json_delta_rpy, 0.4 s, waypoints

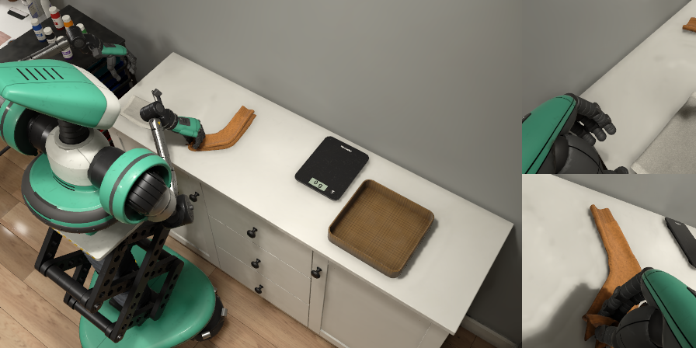R 428 -12 817, 1 1 -100, 73 -68 0, 3, tips 15 37 126, 21 55 126, 4 55 125, -12 48 122, -28 49 109. L 459 305 938, -7 -17 -98, -96 28 2, 40, tips 15 -19 124, 21 -74 125, 4 -74 125, -13 -75 122, -28 -77 109. Base. Camera -383 -978 2328, 45 37 -82, 59 -81 -5

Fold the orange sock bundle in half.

{"right": {"position": {"x": 8.3, "y": -9.6, "z": 27.9}, "rotation": {"roll": 8.1, "pitch": -3.1, "yaw": 2.1}, "grip": 0.00, "thumb": {"thumb_x": 0.4, "thumb_y": 15.2, "thumb_z": -4.1}, "index": {"index_x": -0.8, "index_y": -7.9, "index_z": -1.8}, "middle": {"middle_x": -0.2, "middle_y": -3.9, "middle_z": -1.0}, "ring": {"ring_x": 0.1, "ring_y": -0.8, "ring_z": -0.2}, "little": {"little_x": 0.1, "little_y": 0.6, "little_z": 0.0}}, "left": {"position": {"x": 0.6, "y": 0.0, "z": -0.3}, "thumb": {"thumb_x": 0.1, "thumb_y": -0.1, "thumb_z": 0.0}, "index": {"index_x": 0.0, "index_y": -0.9, "index_z": 0.6}, "middle": {"middle_x": 0.0, "middle_y": -0.1, "middle_z": 0.0}, "ring": {"ring_x": 0.2, "ring_y": 0.4, "ring_z": -0.4}, "little": {"little_x": 0.2, "little_y": 0.1, "little_z": 0.3}}}
